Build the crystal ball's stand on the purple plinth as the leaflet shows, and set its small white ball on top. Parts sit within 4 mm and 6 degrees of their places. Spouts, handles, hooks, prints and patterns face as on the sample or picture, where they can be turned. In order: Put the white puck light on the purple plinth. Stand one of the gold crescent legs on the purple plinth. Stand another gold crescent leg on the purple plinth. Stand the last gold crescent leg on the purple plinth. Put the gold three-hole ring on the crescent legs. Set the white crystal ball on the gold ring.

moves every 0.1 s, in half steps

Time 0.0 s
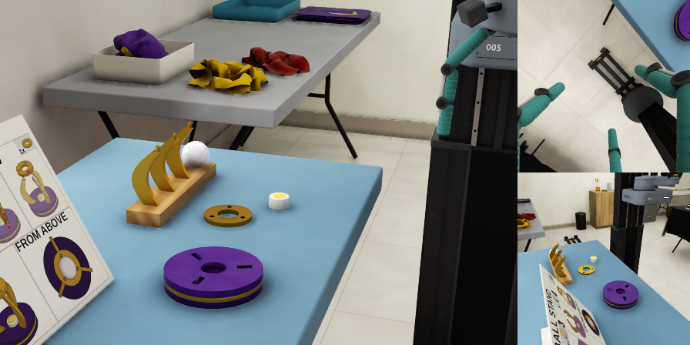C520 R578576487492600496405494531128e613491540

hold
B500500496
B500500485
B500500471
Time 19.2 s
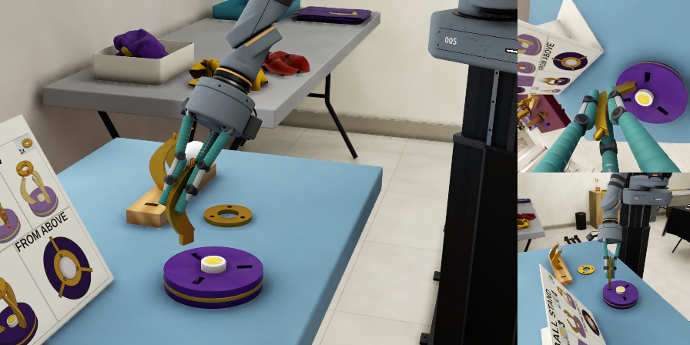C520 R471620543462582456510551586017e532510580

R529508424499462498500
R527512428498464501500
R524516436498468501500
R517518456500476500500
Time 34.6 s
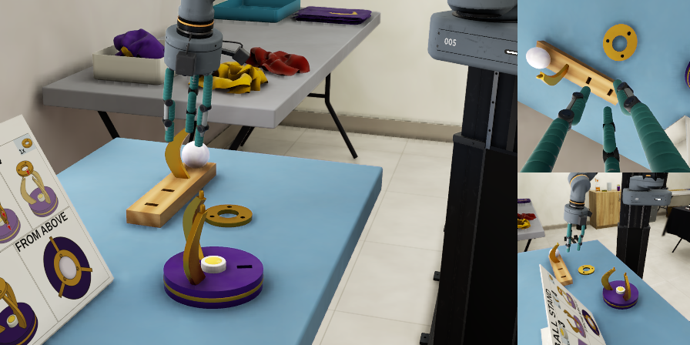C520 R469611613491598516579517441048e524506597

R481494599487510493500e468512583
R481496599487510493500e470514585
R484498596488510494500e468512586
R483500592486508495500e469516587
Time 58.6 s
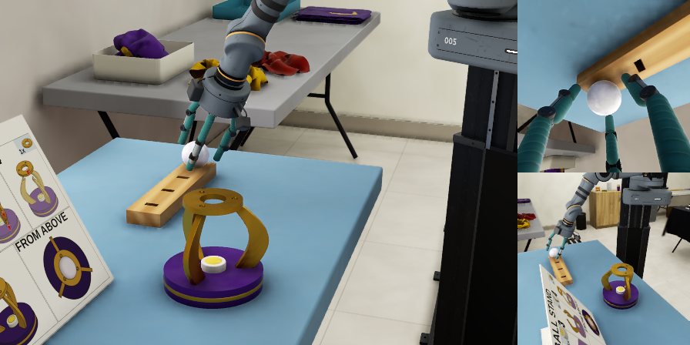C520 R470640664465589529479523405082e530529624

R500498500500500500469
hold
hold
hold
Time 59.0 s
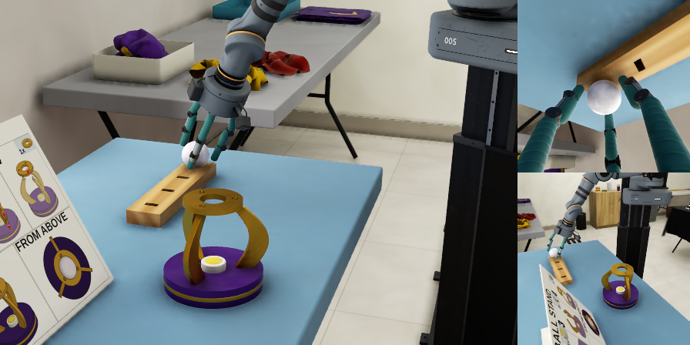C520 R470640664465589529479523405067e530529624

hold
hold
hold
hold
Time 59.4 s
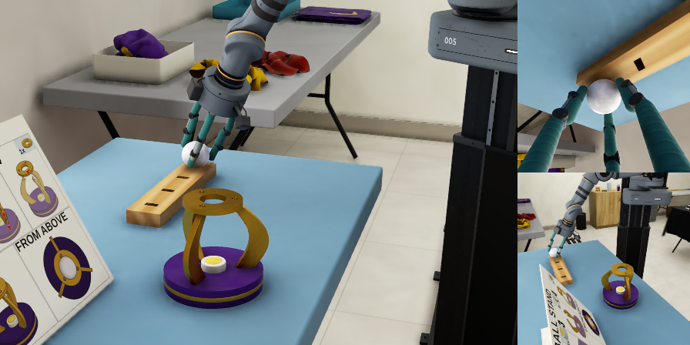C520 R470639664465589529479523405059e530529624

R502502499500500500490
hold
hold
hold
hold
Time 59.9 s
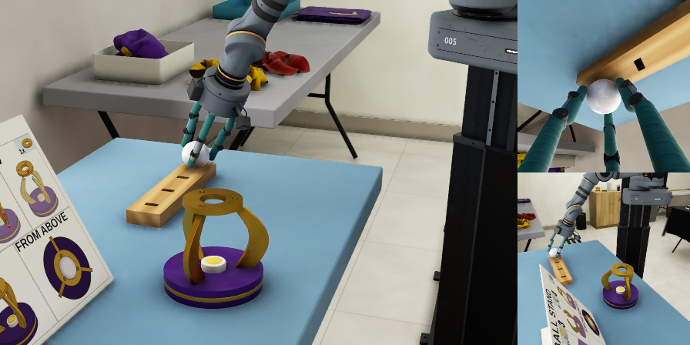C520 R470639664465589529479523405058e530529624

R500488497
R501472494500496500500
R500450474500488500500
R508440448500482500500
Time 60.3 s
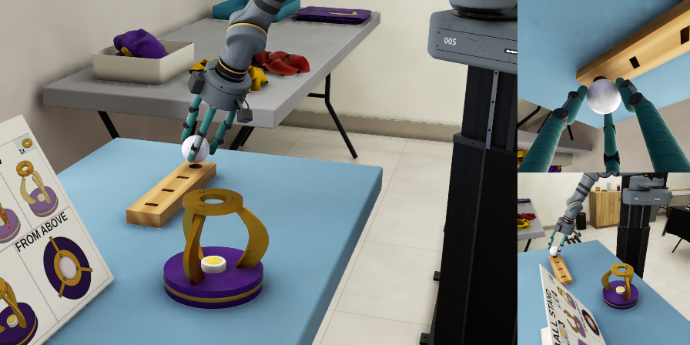C520 R470634661464589528483523404058e531523623

R511440426500476500500
R514448411500474500500
R513456403500474500500
R513462399500474500500
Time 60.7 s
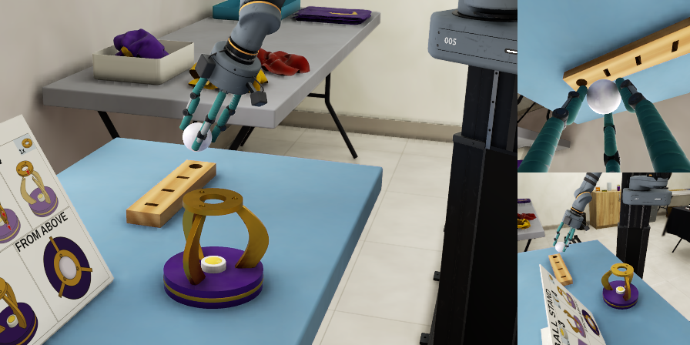C520 R473622643459589521501523403058e537510614

R514464398500474500500
R514468398498474501500
R514472398498472501500
R513474396500472500500
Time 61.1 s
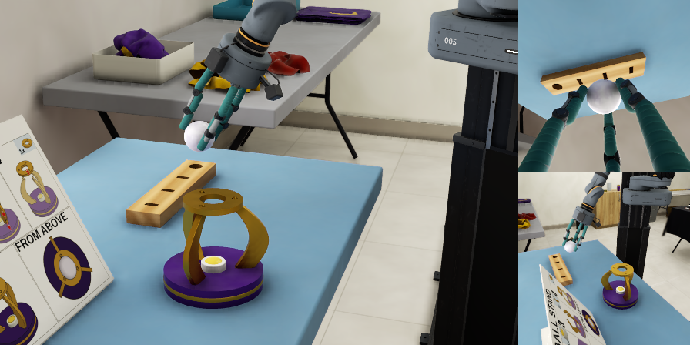C520 R475616624455589513517523404058e543502603

R514474395500474500500
R516476394500474500500
R516478394500474500500
R514480395498474501500
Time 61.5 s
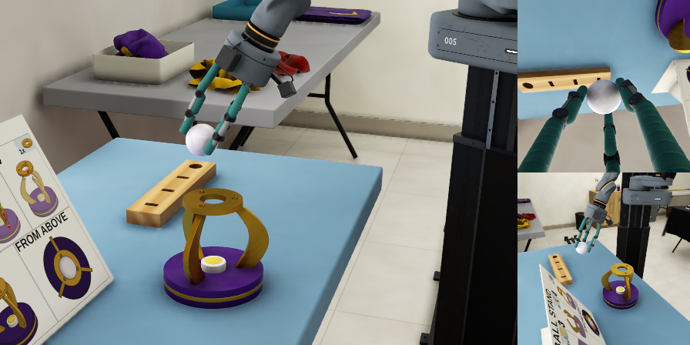C520 R479610598453588503539523411058e547496592

R516482396498474501500
R517482395500472500500
R514482395501472502500
R514486395498474501500
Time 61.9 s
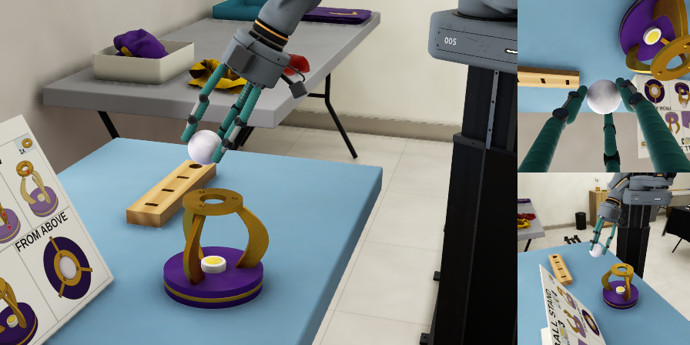C520 R482606575453588494556524421058e551492582

R516488394498474501500
R516492396498474501500
R517498401498476501500
R516502409498478501500
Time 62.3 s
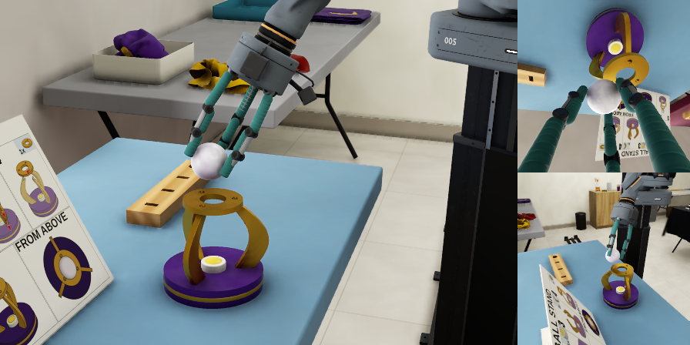C520 R485605552454588484570524433058e552491571

R511508436500482500500
R506512465500488500500
R502510486
hold
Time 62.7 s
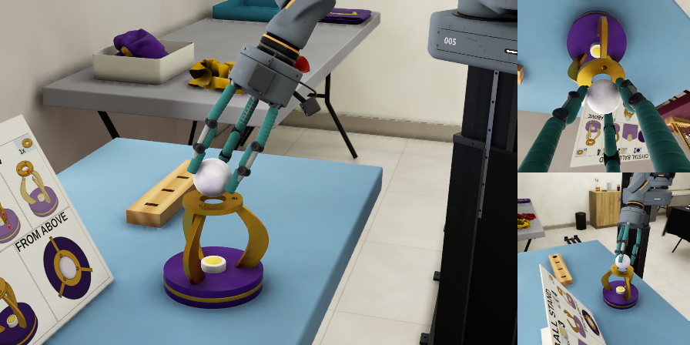C520 R487607542456588480576524439058e551493567

R501498502
hold
hold
R501504502
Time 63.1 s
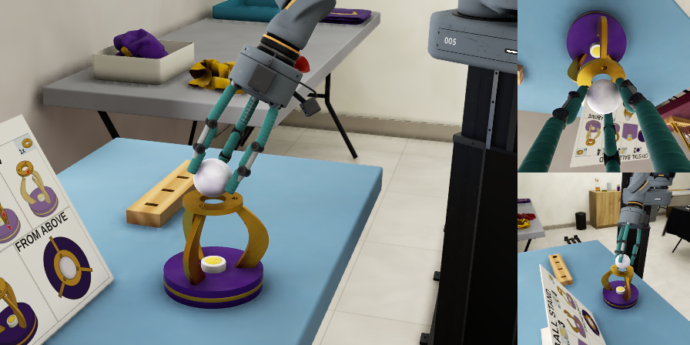C520 R487607542456588480576524439058e551493567

R501508502
R501510502
R501510502
R500508500
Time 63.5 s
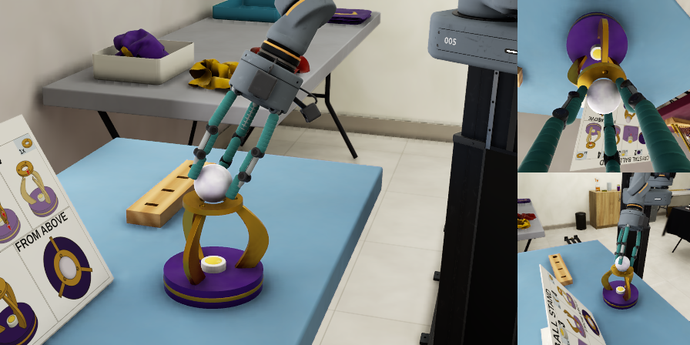C520 R487609542456588480576524439058e551495567

R500506500
hold
hold
R500500500500500500510
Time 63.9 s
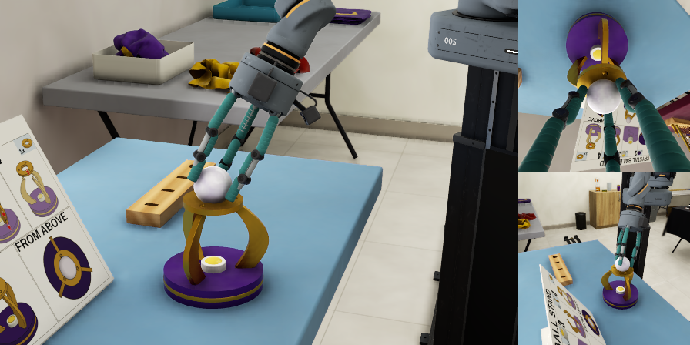C520 R487610542456588480576524439058e551496567

hold
hold
hold
R501500502500500500513
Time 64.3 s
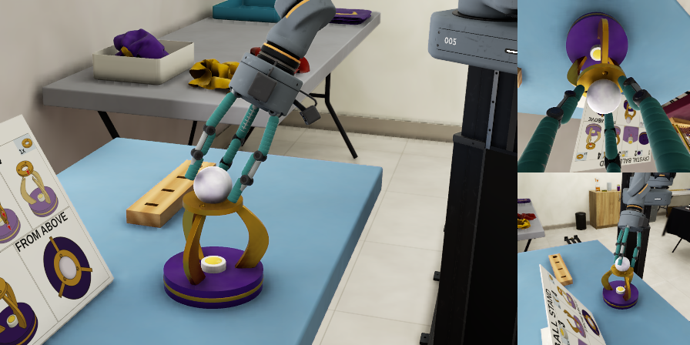C520 R487610542456588480576524439070e551496567

R505490504
R513474507
R524452512
R534432514
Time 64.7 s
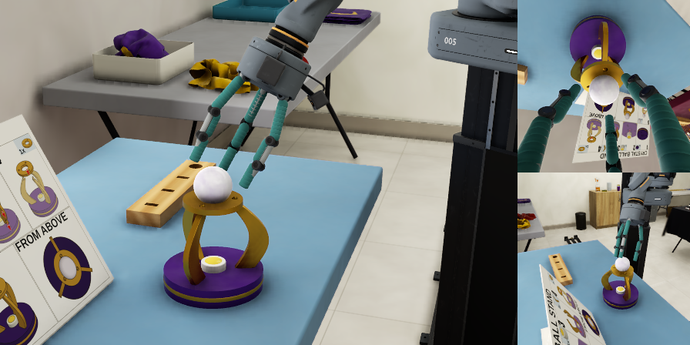C520 R491602544456587480576524439082e554490568

R535422516
R532424515
R521444511
R513466507
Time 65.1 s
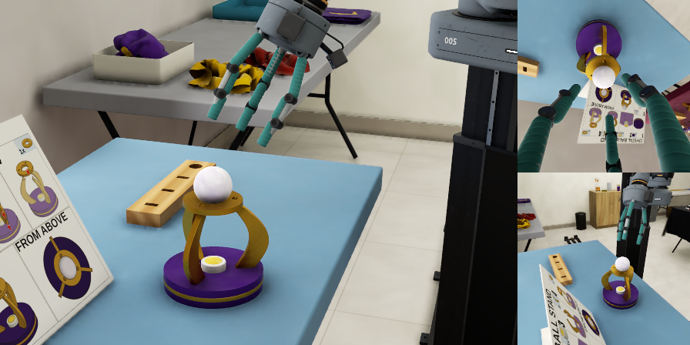C520 R497588547455587480576525439082e561475572

R507486502
hold
hold
hold
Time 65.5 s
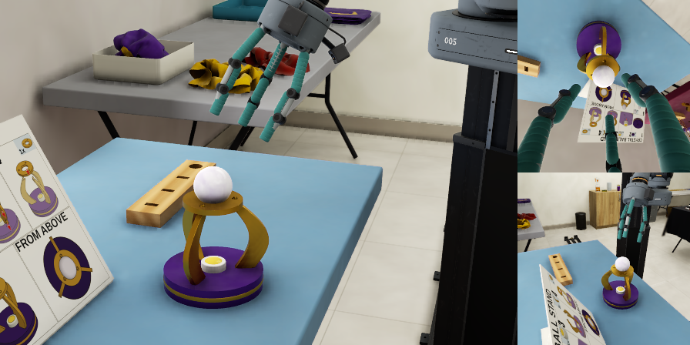C520 R497587547456588480576524439082e562473572

hold
hold
hold
hold
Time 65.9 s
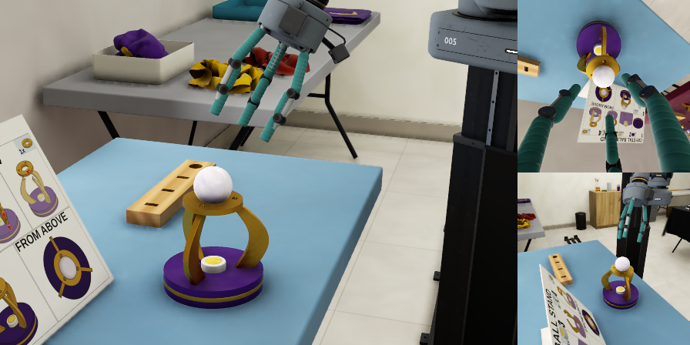C520 R497587547456588480576524439082e562473572

hold
hold
hold
hold
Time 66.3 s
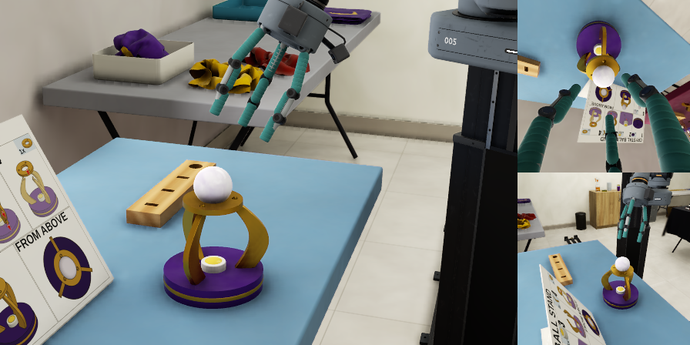C520 R497587547456588480576524439082e562473572

done
